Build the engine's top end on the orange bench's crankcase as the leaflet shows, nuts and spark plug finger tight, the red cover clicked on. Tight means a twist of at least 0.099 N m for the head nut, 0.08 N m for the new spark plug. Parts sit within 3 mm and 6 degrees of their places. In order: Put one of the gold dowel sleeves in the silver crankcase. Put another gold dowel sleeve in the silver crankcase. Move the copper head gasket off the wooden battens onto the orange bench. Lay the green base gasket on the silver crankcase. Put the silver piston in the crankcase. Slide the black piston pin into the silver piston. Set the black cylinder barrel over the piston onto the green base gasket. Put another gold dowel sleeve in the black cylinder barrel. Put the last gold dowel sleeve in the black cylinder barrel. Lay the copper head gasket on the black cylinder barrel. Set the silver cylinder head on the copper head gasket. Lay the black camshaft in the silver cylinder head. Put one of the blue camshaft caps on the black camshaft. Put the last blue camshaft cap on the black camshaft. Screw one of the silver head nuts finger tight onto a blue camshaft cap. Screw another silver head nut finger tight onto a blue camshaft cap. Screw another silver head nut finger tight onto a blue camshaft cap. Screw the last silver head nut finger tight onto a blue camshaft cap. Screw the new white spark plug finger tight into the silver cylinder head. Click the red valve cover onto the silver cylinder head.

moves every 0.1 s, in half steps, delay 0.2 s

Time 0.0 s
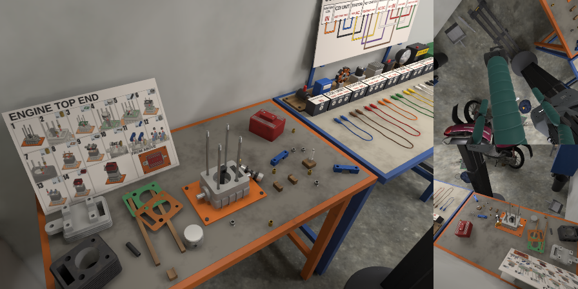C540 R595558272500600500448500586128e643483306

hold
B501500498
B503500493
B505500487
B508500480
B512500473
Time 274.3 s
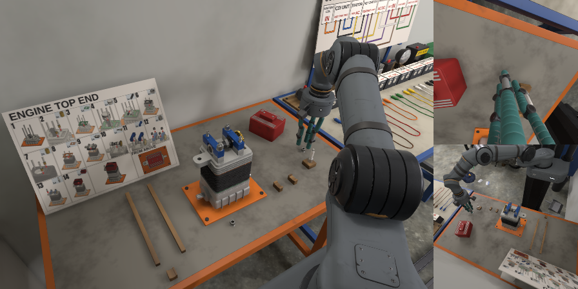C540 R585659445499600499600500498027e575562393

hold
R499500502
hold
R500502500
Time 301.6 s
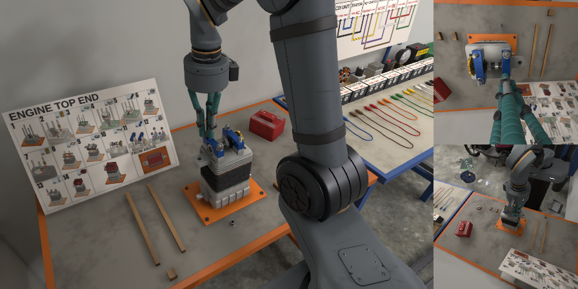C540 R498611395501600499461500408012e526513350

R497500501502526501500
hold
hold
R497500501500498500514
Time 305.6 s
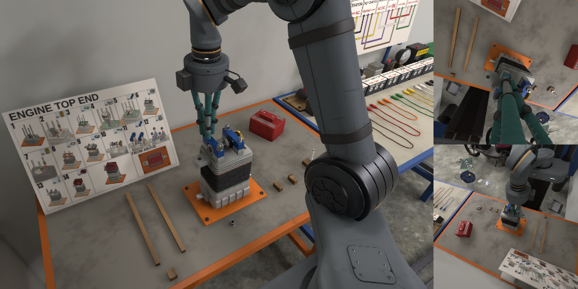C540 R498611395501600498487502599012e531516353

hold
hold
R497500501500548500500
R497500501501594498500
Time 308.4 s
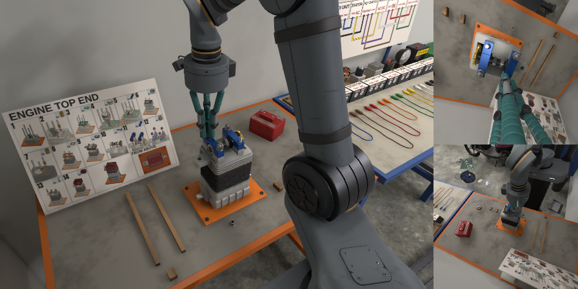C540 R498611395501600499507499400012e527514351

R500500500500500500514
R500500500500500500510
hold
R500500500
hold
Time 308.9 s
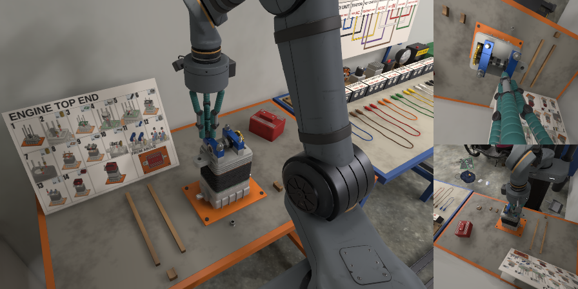C540 R498611395501600499507499400020e527514351

hold
R502496501
R502490501
R502478501
R502470501
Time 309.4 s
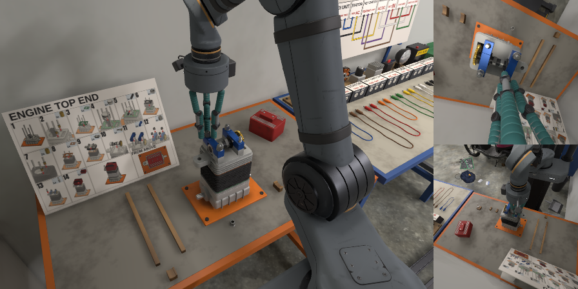C540 R498610395501600499507499400022e527514351

R500472500
R500478500
R500488500
hold
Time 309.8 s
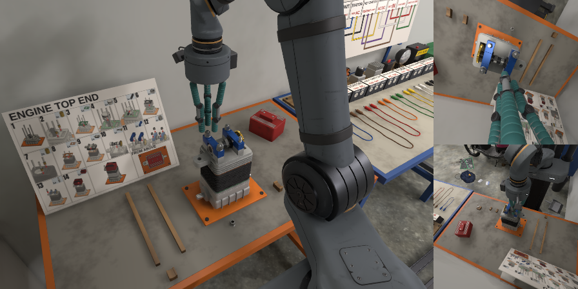C540 R498605396501600499507499400022e528513350

hold
R500500500
hold
R500498504
R501496509e509506510
R502494512e515510515
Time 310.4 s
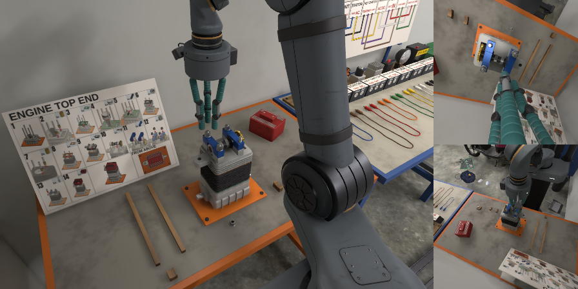C540 R498603396501600499507499400022e529513349

R504494512e517512516
R502492512e517514516
R501492507e520516515
R501492503e521518511
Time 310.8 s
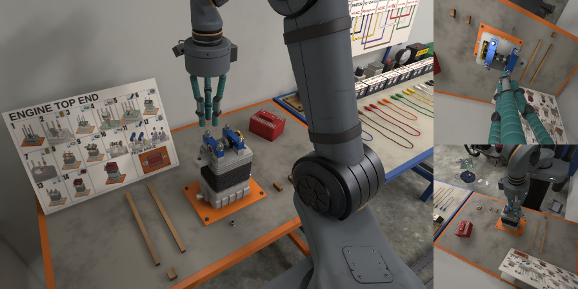C540 R499602398501600499507499400022e531514352

R501494498e518518508
R500494494e516518504
R497496490e515520500
R498496488e514518497
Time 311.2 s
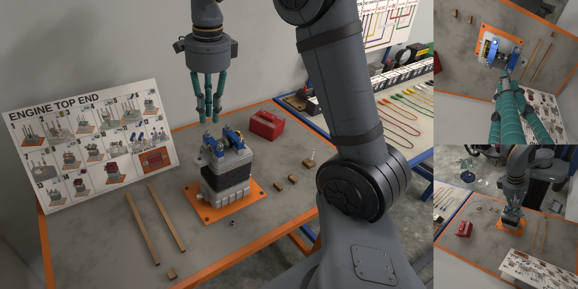C540 R499600399501600499507499400022e535518354

R498498488e510514496
R497498490e506510496
R499500493e503508499
hold
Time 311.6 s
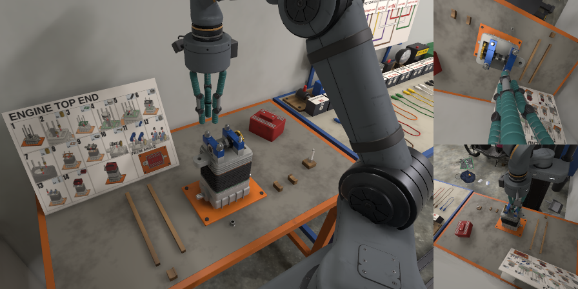C540 R499600396501600499507499400022e537522354

hold
R505500493500486500505
R509500484500468500500
R516500472499444502500
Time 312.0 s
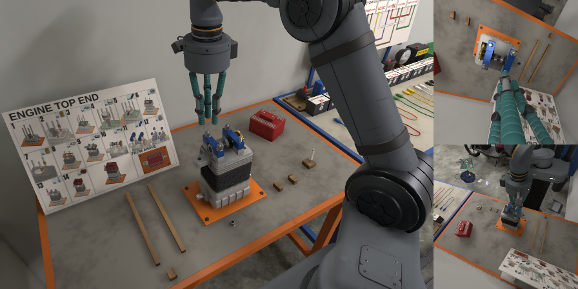C540 R499599395501600499507499400022e538523354

R523500464499424502500
R528500459499410502500
R529500456499404502500
R530502454499404502500
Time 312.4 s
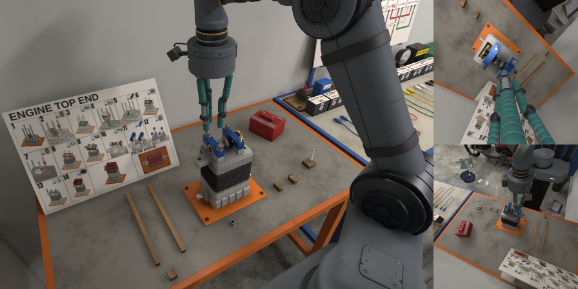C540 R502600390501600499544499410027e542520349

R530502454497404501500
R529508456498404499500
R528522459500406500500
R524546462500416500500
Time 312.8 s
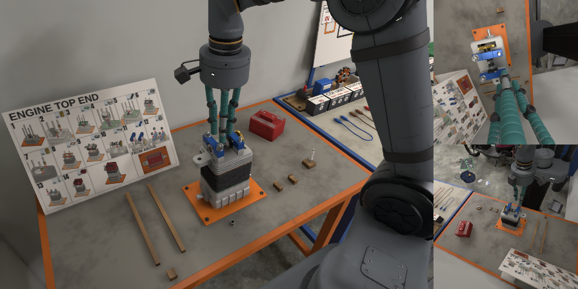C540 R508600380500600500592500462027e549515341

R523570466498428499500
R518588473498442499500e497518497
R513598479497454501500e488524508
R512602481499462502500e483530510
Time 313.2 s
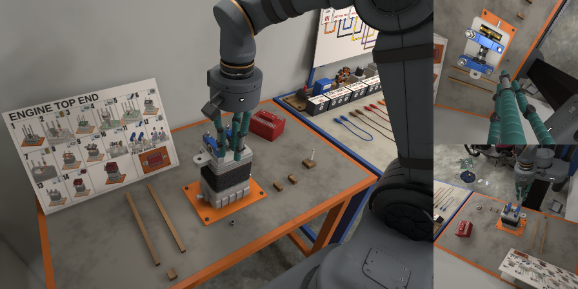C540 R513609372500600500597500524027e553513336

R511604485499466502500
R509604484499470502500
R507602488501474503500
R506600490502478501500
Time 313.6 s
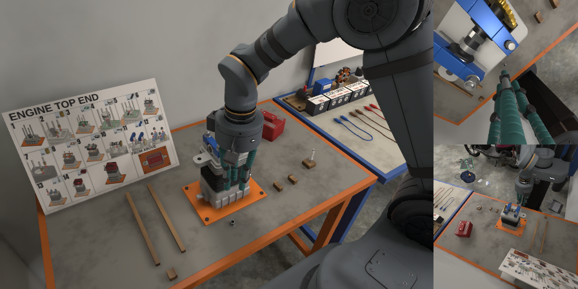C540 R516632368501600499585500553027e549520339

R506592492500484500500
R503570497499492502500
R502544501
R500520500
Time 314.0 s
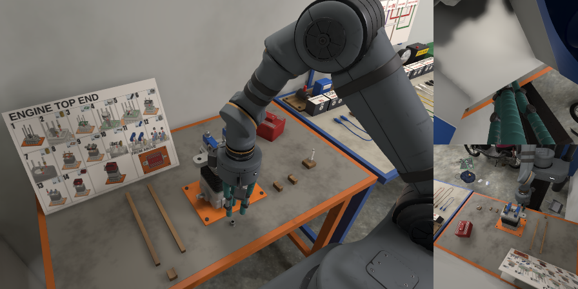C540 R517653365501600499574500567027e541530344

R498506499502500501500
hold
hold
hold
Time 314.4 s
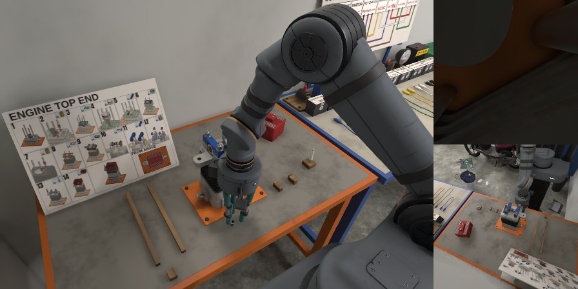C540 R517659365500600500574500568027e539534346

R500504500
R500508500
R497512501
R497512501
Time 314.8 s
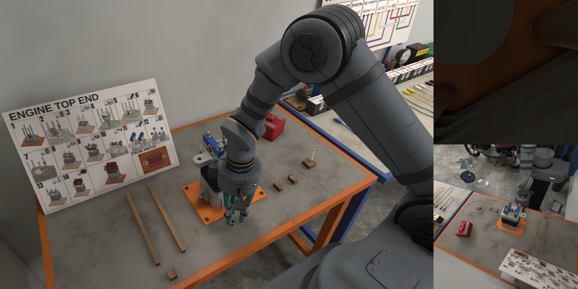C540 R517660365500600500574500568027e539535346

R497512501
R498510499
R500510500
R498512499
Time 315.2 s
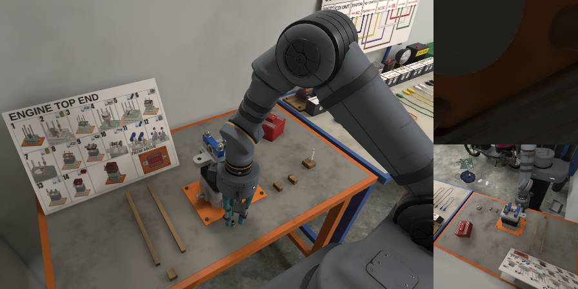C540 R517663365500600500574500568027e538536347

R497512501
R497510501
R500506500
hold
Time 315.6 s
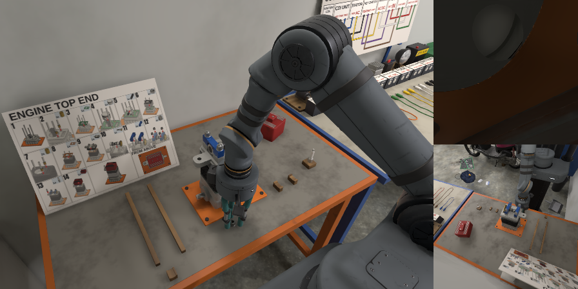C540 R516665365500600500574500568027e536538348

hold
hold
R500500500502500501473
hold
R500500500500500500500
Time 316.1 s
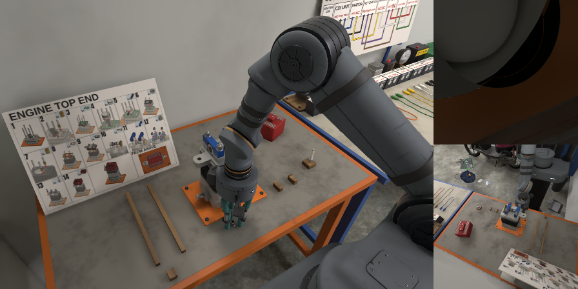C540 R516666365500600500574500568027e536539348

hold
hold
hold
hold
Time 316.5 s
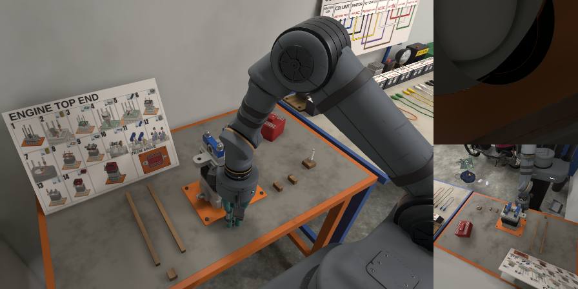C540 R516666365500600500574500568013e536539348

hold
hold
hold
R500484500
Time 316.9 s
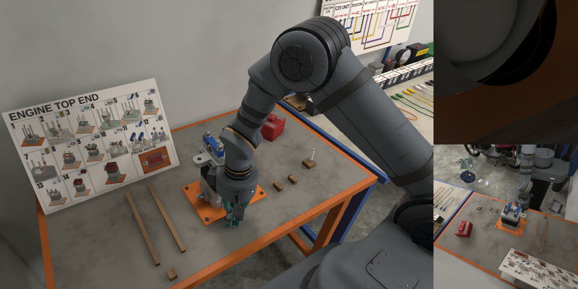C540 R516666365500600500574500568012e536539348

R500466500
R500440500500496500500e526460478
R501418503500492500500
R501404507498484499500
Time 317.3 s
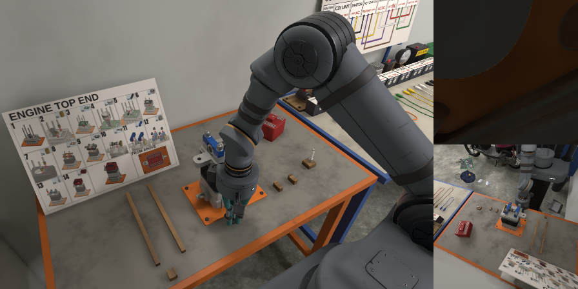C540 R516662365500600500574500568012e537536347

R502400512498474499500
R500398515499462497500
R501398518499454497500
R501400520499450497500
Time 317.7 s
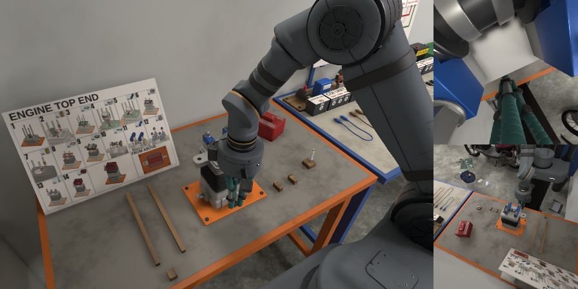C540 R517642367499600500565500576012e546524341

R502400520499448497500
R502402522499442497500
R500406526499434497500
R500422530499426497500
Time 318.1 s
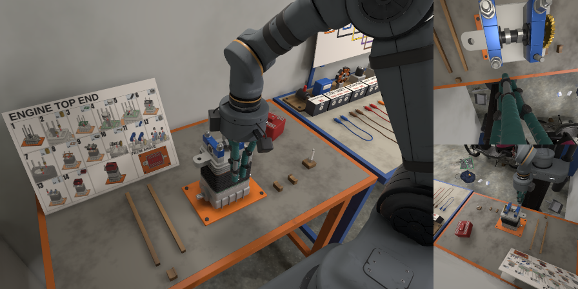C540 R517620371499600500534500594012e554514337

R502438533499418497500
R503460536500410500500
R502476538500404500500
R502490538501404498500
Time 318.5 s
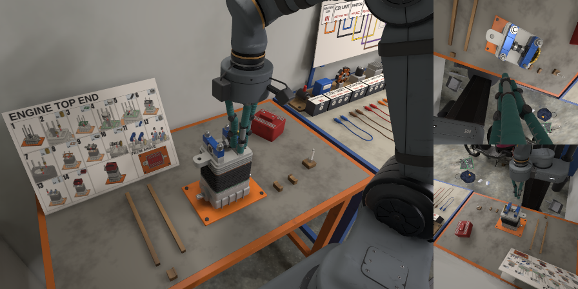C540 R517604376500600500488500599013e556511336

R502500538501406498500
R502510538500410500500e491518527
R502518533500416500500
R503520525500436500500
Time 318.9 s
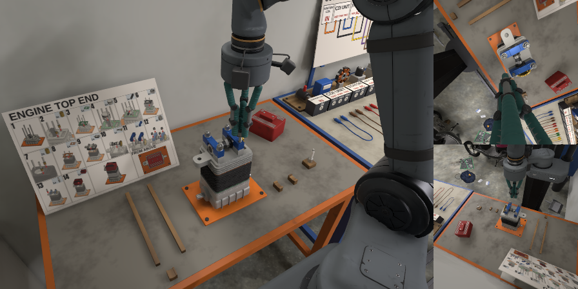C540 R518600384501600499421501562012e554512341

R502516516502458501500
R499508508502478501500
hold
hold
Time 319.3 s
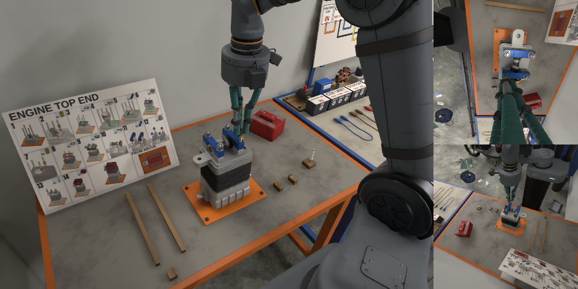C540 R519604390501600499402501518012e552515345

hold
R500502500
R503504499
R503508497
R503510497
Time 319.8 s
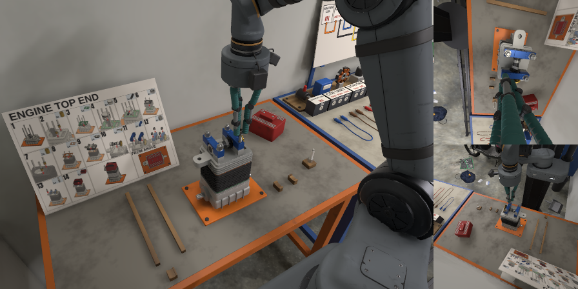C540 R518604390501600500401501515012e552515345

R501512498
R500512500
R500510500
R498510499
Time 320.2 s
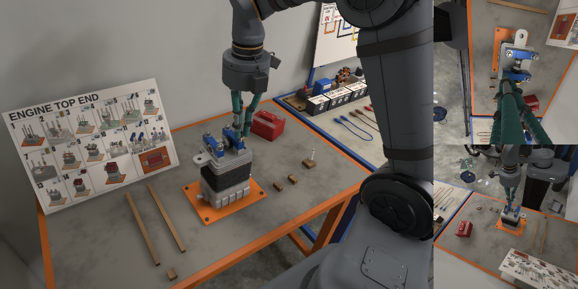C540 R519606390501600500401501515012e553515345

R498512499
R498512499
R500510500
R500500500
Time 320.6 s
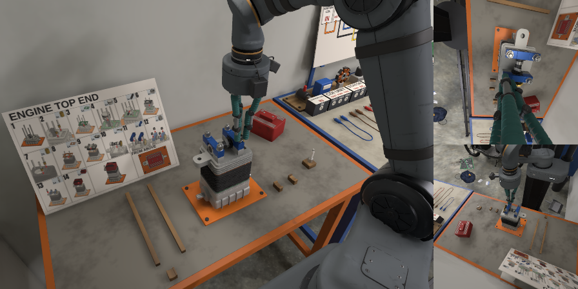C540 R519608390501600500401501515012e552516346

R498500499
hold
hold
hold
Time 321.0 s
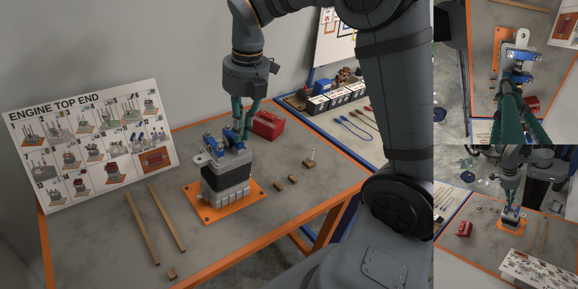C540 R519609390501600500401501515012e552516346

hold
R498500499500546500500
R498500499502594501500
R498500499503612499500
R498500499501614498500
